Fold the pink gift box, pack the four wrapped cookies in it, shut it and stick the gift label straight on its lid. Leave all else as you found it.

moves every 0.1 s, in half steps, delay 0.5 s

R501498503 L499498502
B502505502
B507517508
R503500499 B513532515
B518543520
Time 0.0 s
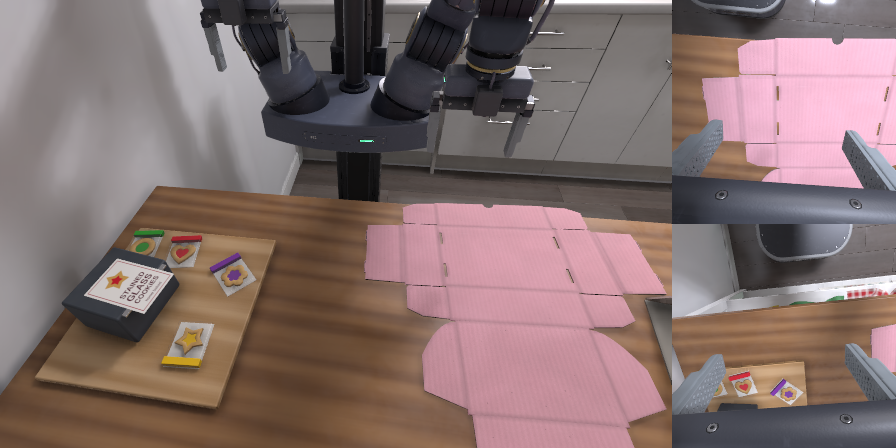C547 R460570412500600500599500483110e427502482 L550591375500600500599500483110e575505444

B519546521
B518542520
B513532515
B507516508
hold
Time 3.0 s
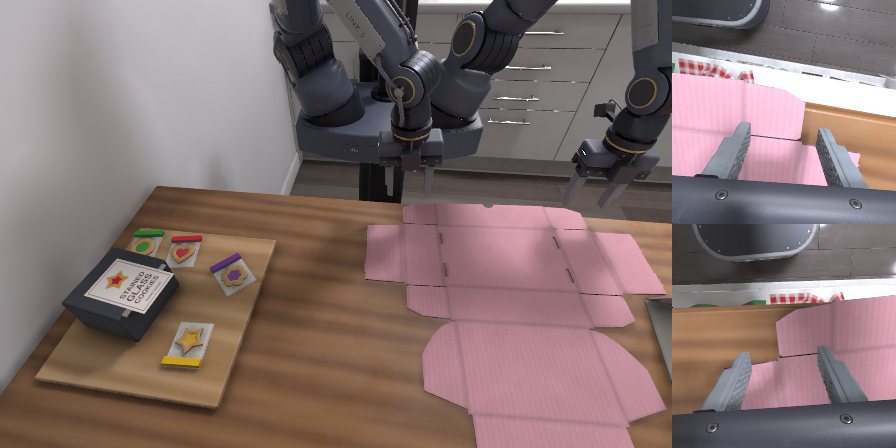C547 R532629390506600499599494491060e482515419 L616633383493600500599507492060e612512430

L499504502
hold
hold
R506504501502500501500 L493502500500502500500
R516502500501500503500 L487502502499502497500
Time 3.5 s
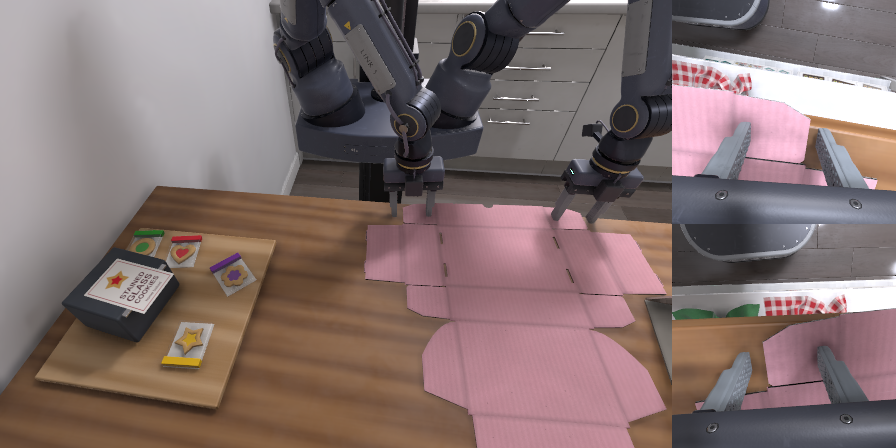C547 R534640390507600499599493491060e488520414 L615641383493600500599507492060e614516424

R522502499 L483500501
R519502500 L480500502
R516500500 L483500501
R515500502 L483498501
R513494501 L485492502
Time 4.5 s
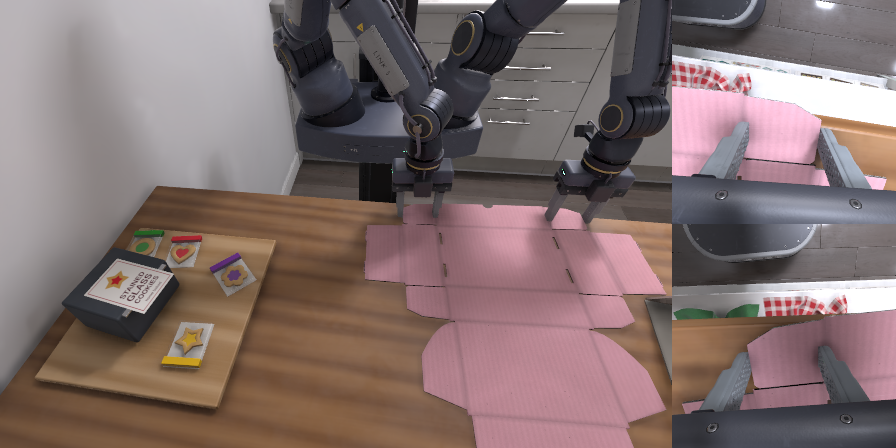C547 R537641389504600500600496491063e492521414 L612640383496600500600504491063e611515423

R533466499 L466470506
R529474498 L471478506
R495490501 L505494503
R457514505 L542514499
R452540506500500496510e472508484 L548540498
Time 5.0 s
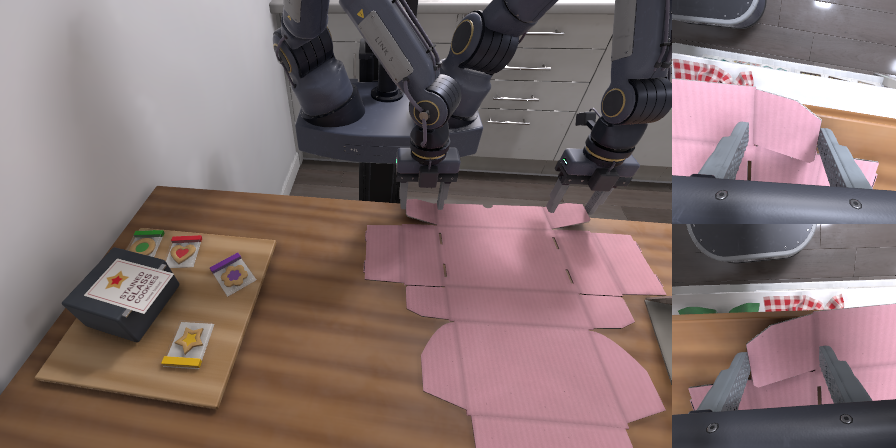C547 R539633389503600500600497491064e491518417 L610632383497600499600503492063e609510429

R474554505e499522474 L523554500500500500500
R496542502 L499542502
R509518501499500497500 L489516503501500503500
R518500501498500496489 L478500506
R523496500 L474496505
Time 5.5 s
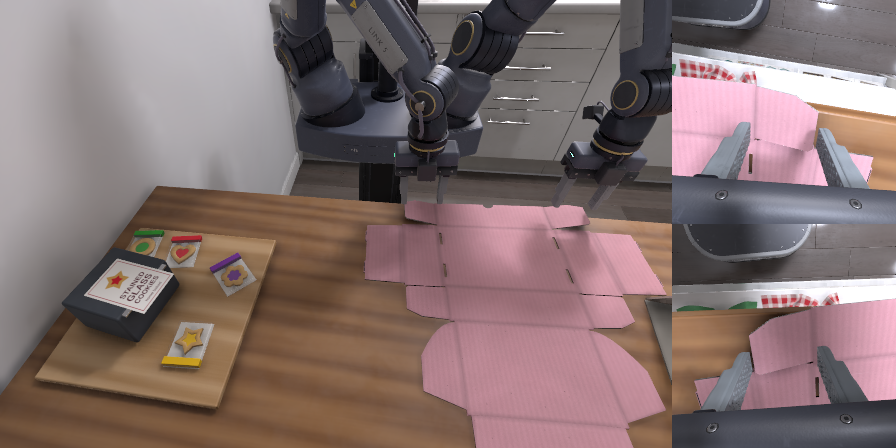C547 R536632389505600499599495491060e488517418 L614632382495600500599505492060e610510431

R522484499499500495500 L475482504500500504500
R516470500499500490500 L482468503499500509500
R519462500498500485500 L479464504501502514500
R526464499499500483500 L472466504502502515500
R528470500499500483500 L470472503502500515500
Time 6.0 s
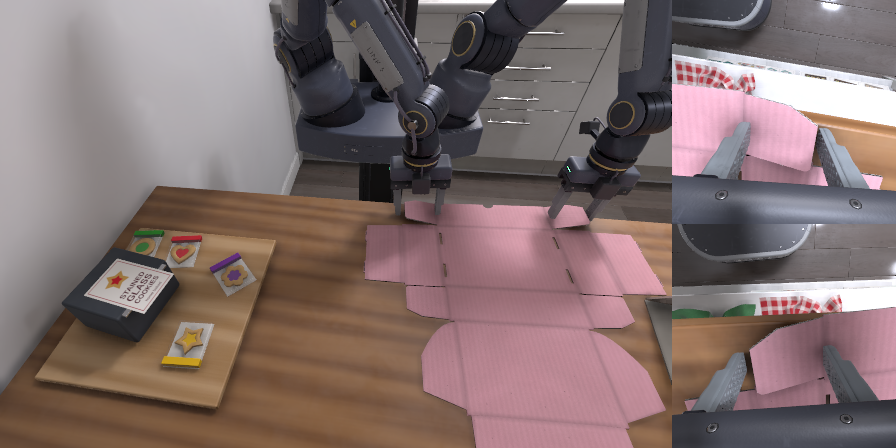C547 R538639389507600499599493491071e490520414 L612639383493600501599507492060e612514425

R529472498499500483500 L468472502500500516500
R528474500498500485500 L470474503500500516500
R524476498499500486486 L471476506501500514485
R523482500498500487500 L474480505502500513500
R522486499500500488500 L474486505501500510500
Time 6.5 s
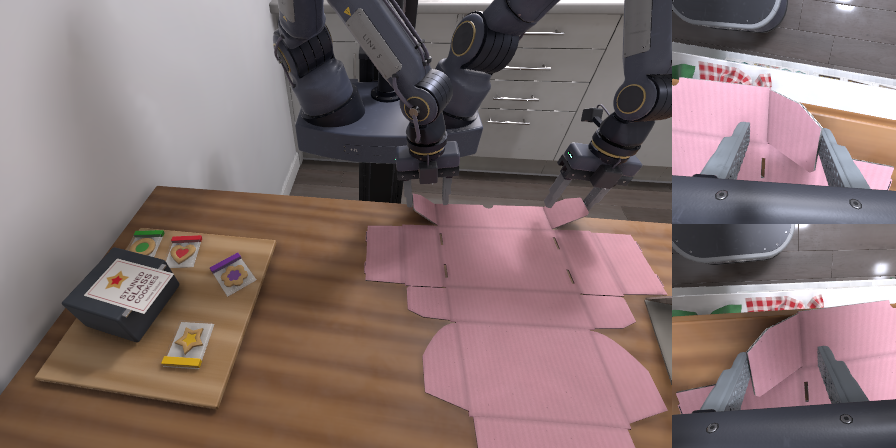C547 R543631389516599499598484491060e484518416 L607631383484599502598516491061e612511431

R522496502500500493500 L475496504500500507500
R523506500 L475506504
R533518499 L465516505
R539524497 L457524505
R535534500 L460532504
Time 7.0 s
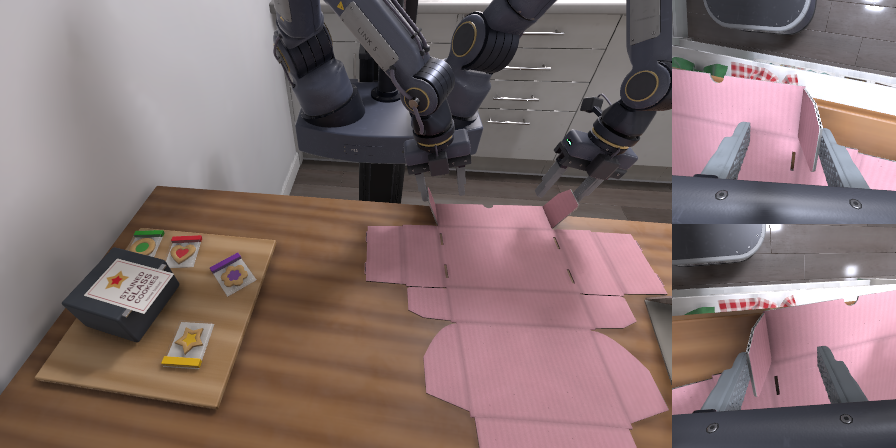C547 R549626388527596497596473491060e481517416 L601626384473596502596527492060e613510434

R523538500 L472538504
R513542501499500497500 L484542504501500503500
R504536500499500495500 L493536503
R499524502 L499522502
R496506502
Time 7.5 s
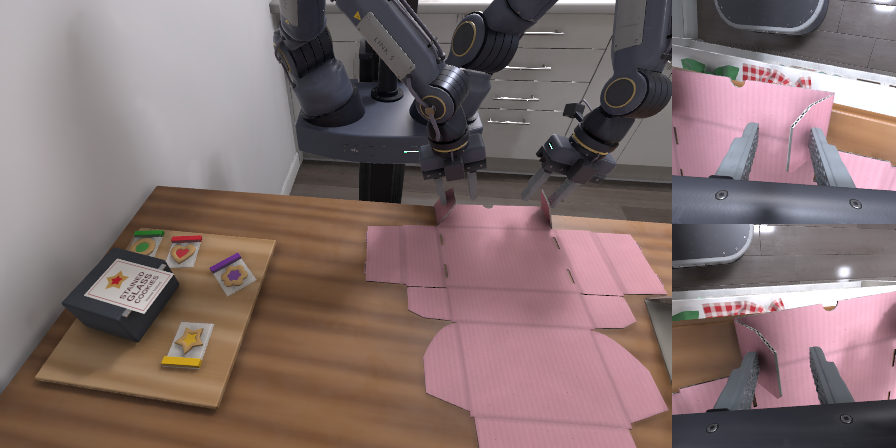C547 R557630387529596498595471491046e487520414 L593630384471596502595529492046e612511432

R495492501500500504500 L502492501499500497500
R492480502499500509500 L506478501497500493500
R486470503491502515500 L511468502488496486500
R478466506480504523500 L518464501476494481500
R468468507473506526500e549452574 L530470501469494477500
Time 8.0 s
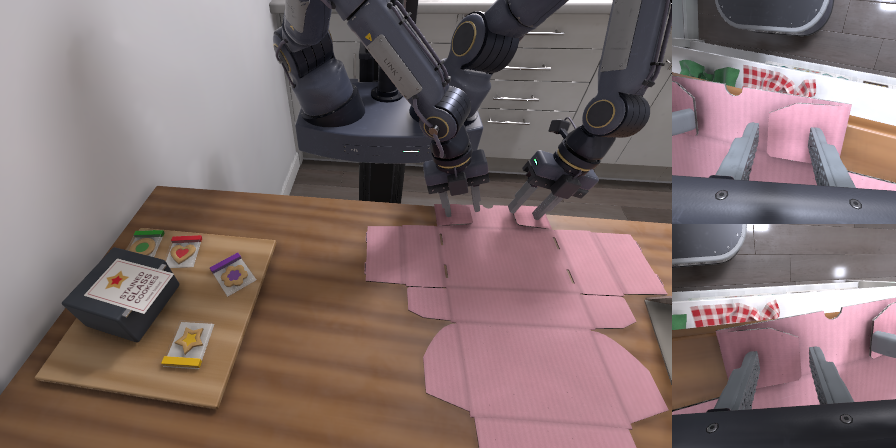C547 R560637387531595497595469491045e492525410 L590637385470595502595530492045e614515425

R460476504472506528478e548462572 L538478499468496479478
R462490498470504524500 L533488492466496482500
R467500497464502521500 L528498489462498486500
R471506494461502519500 L525506489459498487500
R474504496462502517500 L524506491462498489500
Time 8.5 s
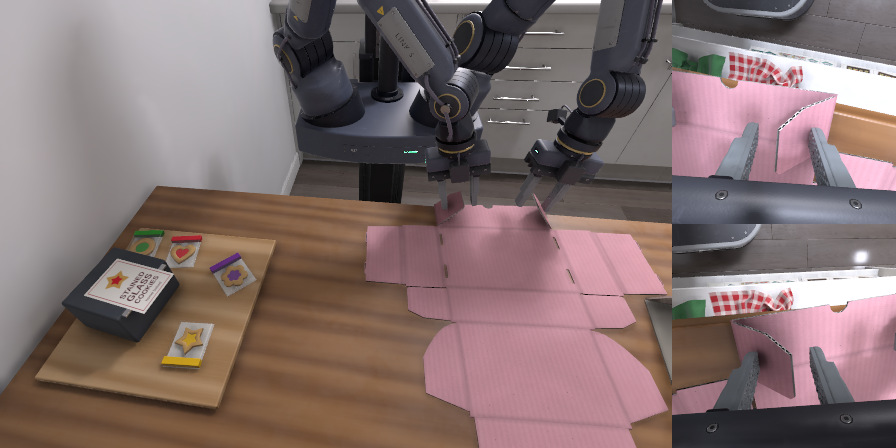C547 R557632388518598488598481492046e497519418 L593632384480598491598519492046e610510432

R483502497475502511500 L513502494476498493500
hold
L497498501497500498500
R497498501500500500476 L497498501498500499476
hold
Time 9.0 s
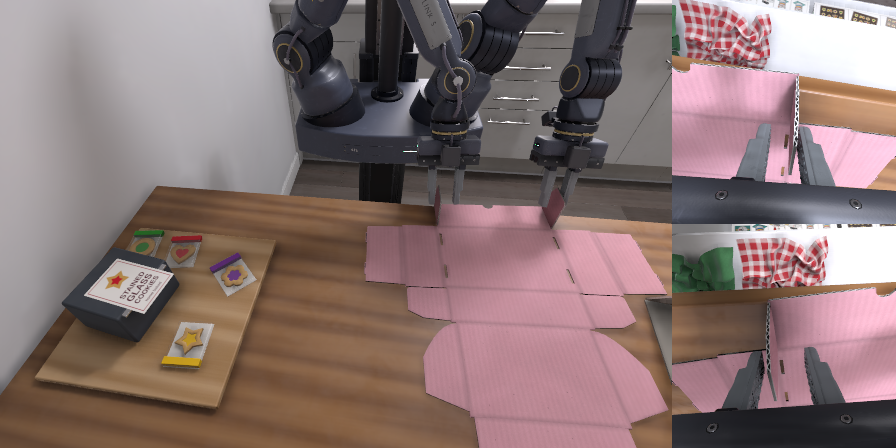C547 R548631387499592460600497492029e513513438 L602631382494591460600503491024e609507440

hold
hold
hold
hold
hold
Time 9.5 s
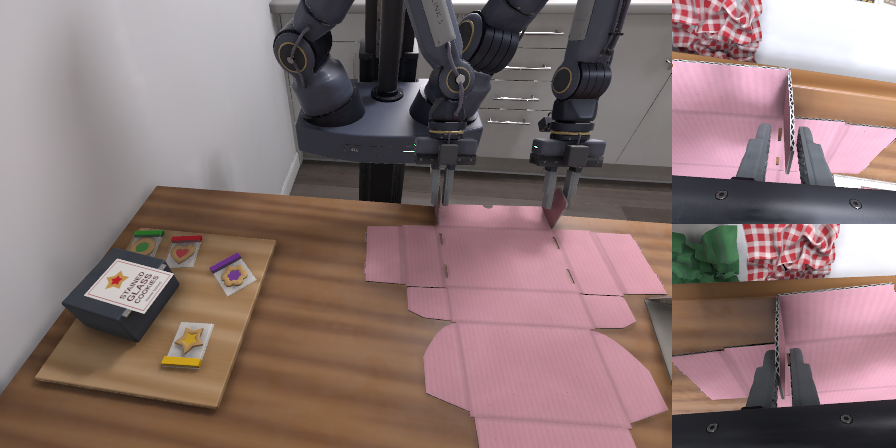C547 R547631386496588453600500491003e521514446 L603631381496588453600500491024e609507439

hold
hold
L498498503
R498498503 L497498505
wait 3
R475498504504500500500 L473498503504500500500
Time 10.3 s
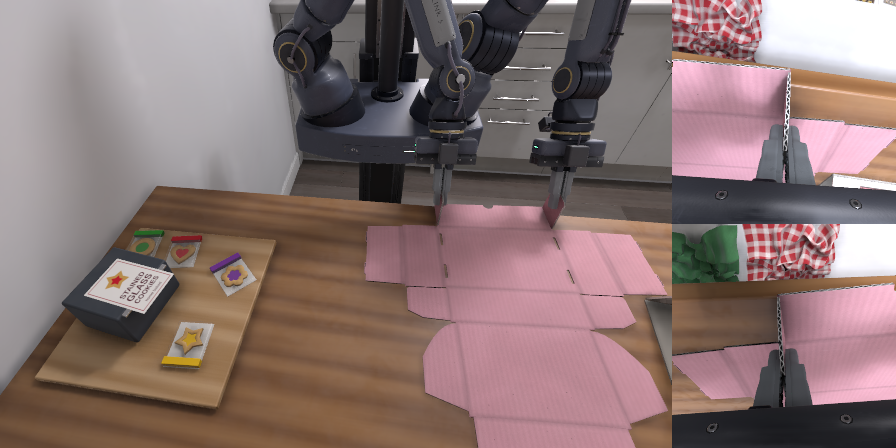C547 R547631386496588453600500491002e521514446 L603631381496588453600500492002e609507439

R451498504507500500500 L450496503509500501500
R435498503510500499500 L435496503510502499500
R438498503508500498500 L438496503510502499500
R438498498 L437496497
R437498493502502501500 L437498493
R439498489 L438498491
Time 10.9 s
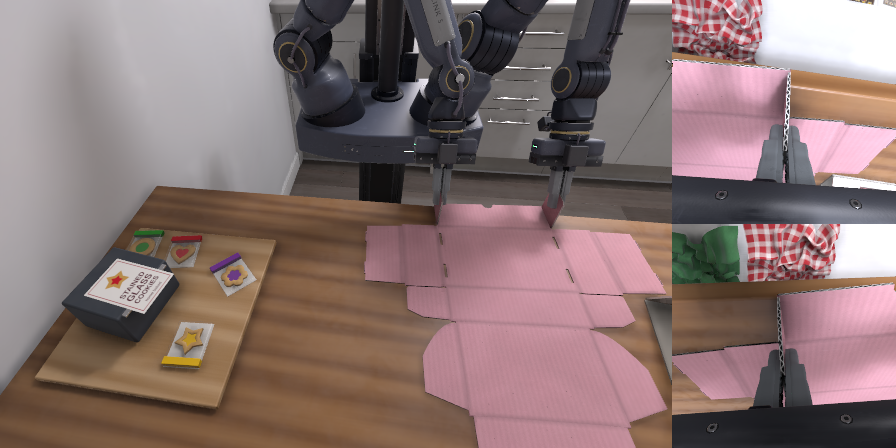C547 R544631387496589455600500492002e517512445 L600631382496589454600500492002e604506437

R439498489 L439498489
R442500489 L440498488
R444500485 L443498487
R445498483 L445498486
R449500484503500499500 L450498487502502501500
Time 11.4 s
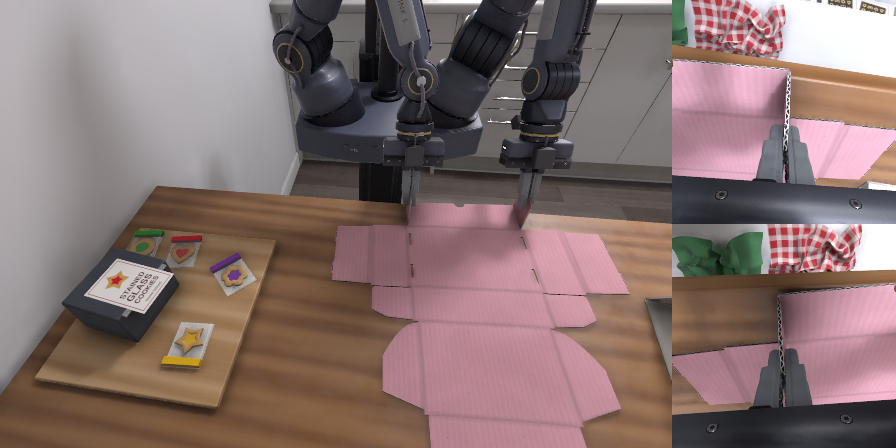C547 R530630386497591459600499492002e509509442 L586631381497591459600500492002e591504433

R466500487514502499500 L466498487514502499500
R487498487528502500500 L485496486527502497500
R494498487536502498500 L494496487536502498500
R497498486543500495500 L498496487541500497500e471516471
R498500485547500495500 L499498486546500497500e466526459
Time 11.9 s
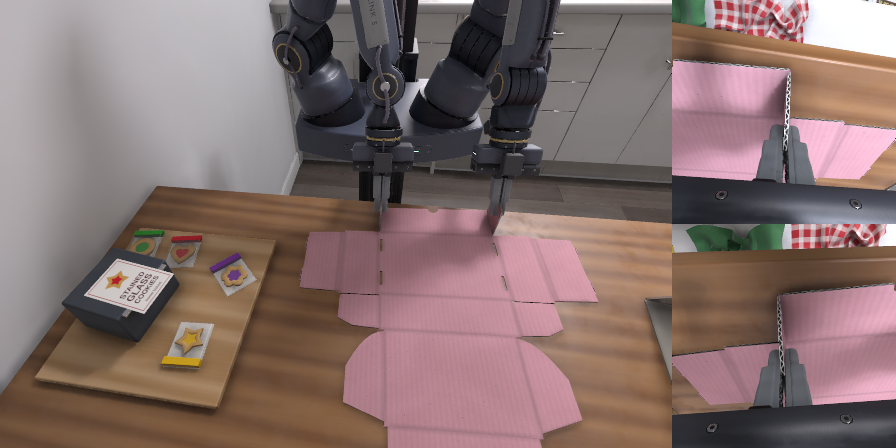C547 R515630382497591459600499492002e503508440 L571631377497591459600499492002e576504429

R499504483550500495500 L500500484547500495500e468536444
R499506486550502495500 L500502484547500495500e473544435
R499508486547502495500 L499504486544502496500e475548432
R499510486549500496500 L500508484544502496500
R501512487546500497500 L499510486543500495500
